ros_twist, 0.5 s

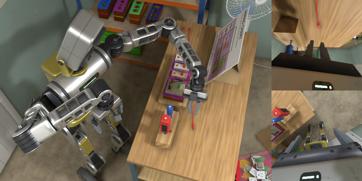R 330 -91 403, 0 0 -100, 0 -100 0, 110. L 478 295 111, 27 -51 -82, 95 28 14, 22. Base. Camera 878 -436 1505, -42 39 -82, 75 66 -7

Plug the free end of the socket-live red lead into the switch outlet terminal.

right_twist: {linear: {x: 0.000, y: 0.000, z: 0.000}, angular: {x: 0.00, y: 0.00, z: 0.00}}
right_gripper: {position: 0.110}
left_twist: {linear: {x: 0.034, y: -0.017, z: -0.102}, angular: {x: 0.02, y: 0.27, z: 0.29}}
left_gripper: {position: 0.022}
cmd_vel: {linear: {x: 0.000, y: 0.000}, angular: {z: 0.000}}
